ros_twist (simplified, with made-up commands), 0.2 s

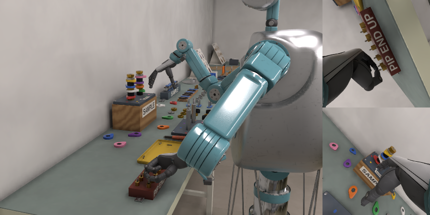R 541 -360 220, 0 0 -100, 99 17 0, 96, tips 15 -12 123, 21 106 124, 4 106 125. L 369 295 59, 52 78 -35, -83 55 0, 0, tips 18 -37 106, 19 -53 108, 6 -44 67. Base. Camera 30 1143 517, 32 -92 -25, -94 -33 0

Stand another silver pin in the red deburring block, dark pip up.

right_twist: {linear: {x: 0.000, y: 0.000, z: 0.000}, angular: {x: 0.00, y: 0.00, z: 0.00}}
right_gripper: {position: 0.096}
right_thumb: {thumb_x: 0.000, thumb_y: 0.000, thumb_z: 0.000}
right_index: {index_x: 0.000, index_y: 0.000, index_z: 0.000}
right_middle: {middle_x: 0.000, middle_y: 0.000, middle_z: 0.000}
left_twist: {linear: {x: 0.001, y: 0.001, z: -0.016}, angular: {x: 0.00, y: 0.00, z: 0.00}}
left_gripper: {position: 0.000}
left_thumb: {thumb_x: 0.000, thumb_y: 0.000, thumb_z: 0.000}
left_index: {index_x: 0.000, index_y: 0.000, index_z: 0.000}
left_middle: {middle_x: 0.000, middle_y: 0.000, middle_z: 0.000}
cmd_vel: {linear: {x: 0.000, y: 0.000}, angular: {z: 0.00}}
